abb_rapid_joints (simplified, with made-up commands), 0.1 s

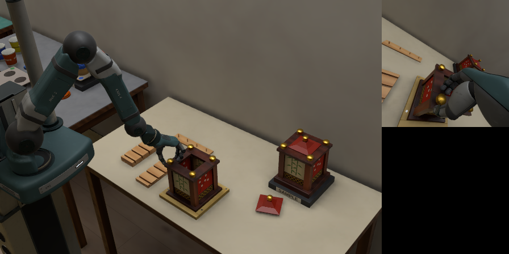R joints -60 36 130 -23 0, 283 415 190, 0 1 -100, 50 86 1, 38, tips 15 21 125, 24 73 126, 6 74 126. Torso joints 753. Base. Camera 1258 -616 1361, -52 62 -59, 80 60 -7
MoveAbsJ [-59.9,35.7,129.5,-22.8,0.0], v10, fine, tool0;
g_MoveTo 37.9;
Set_thumb [15.2,20.6,124.5];
Set_index [24.3,73.4,125.7];
Set_middle [6.2,73.5,125.6];
Set_torso [753.2];
Set_base [0.0,0.0,0.0];

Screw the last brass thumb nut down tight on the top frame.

MoveAbsJ [-61.2,36.4,126.5,-19.9,0.0], v150, fine, tool0;
g_MoveTo 37.8;
Set_thumb [15.4,20.6,124.6];
Set_index [24.3,73.2,125.7];
Set_middle [6.2,72.6,125.6];
